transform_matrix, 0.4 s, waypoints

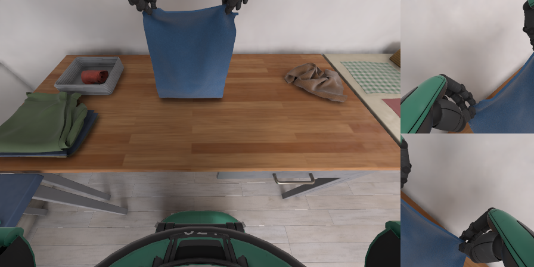R 609 -72 1134, 36 16 -92, 89 22 39, 0, tips 16 42 125, 23 52 126, 5 50 124, -13 47 122, -27 49 109. L 608 134 1128, 38 -16 -91, -89 22 -41, 0, tips 19 -44 122, 25 -59 126, 4 -56 125, -13 -51 122, -27 -53 109. Base. Head 0 49. Camera 137 0 1267, 55 0 -84, 0 -100 0
right matrix: -0.267 0.892 0.365 0.609 0.961 0.221 0.165 -0.072 0.067 0.395 -0.916 1.134; gripper: 0.000; thumb: 0.016 0.042 0.125; index: 0.023 0.052 0.126; middle: 0.005 0.050 0.124; ring: -0.013 0.047 0.122; little: -0.027 0.049 0.109
left matrix: -0.269 -0.887 0.376 0.608 -0.961 0.222 -0.165 0.134 0.063 -0.406 -0.912 1.128; gripper: 0.000; thumb: 0.019 -0.044 0.122; index: 0.025 -0.059 0.126; middle: 0.004 -0.056 0.125; ring: -0.013 -0.051 0.122; little: -0.027 -0.053 0.109
base: 0.000 0.000 0.000
head: -0.001 0.850

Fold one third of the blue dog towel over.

right matrix: -0.246 0.924 0.294 0.578 0.965 0.204 0.165 -0.072 0.092 0.325 -0.941 1.105; thumb: 0.020 0.076 0.106; index: 0.019 0.031 0.116; middle: 0.005 0.042 0.120; little: -0.028 0.049 0.110
left matrix: -0.247 -0.919 0.307 0.579 -0.965 0.203 -0.168 0.134 0.092 -0.337 -0.937 1.099; thumb: 0.019 -0.069 0.109; index: 0.020 -0.039 0.117; middle: 0.004 -0.049 0.121
head: -0.003 0.848
